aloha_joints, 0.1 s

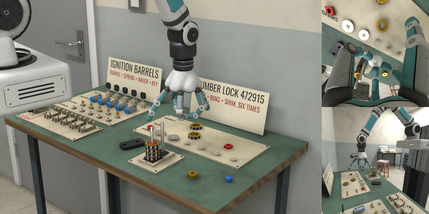R joints -4 47 103 0 29 108, 584 33 97, 1 0 -100, -25 -97 0, 29, tips 0 -22 133, 97 -32 141, 13 18 132, -13 18 132, -97 -31 141. Torso joints 869. Base. Camera -225 -894 593, 58 74 -35, 78 -62 -1
[-0.063, 0.826, 1.793, -0.002, 0.514, 1.892, 0.18, 0.000, -0.022, 0.133, 0.097, -0.032, 0.141, 0.013, 0.018, 0.132, -0.013, 0.018, 0.132, -0.097, -0.031, 0.141, 0.869, 0.000, 0.000, 0.000]

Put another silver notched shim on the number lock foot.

[-0.055, 0.695, 1.944, 0.008, 0.502, 1.779, 0.09, 0.000, -0.020, 0.131, 0.094, -0.031, 0.142, 0.012, 0.014, 0.131, -0.012, 0.015, 0.131, -0.096, -0.031, 0.142, 0.869, 0.000, 0.000, 0.000]
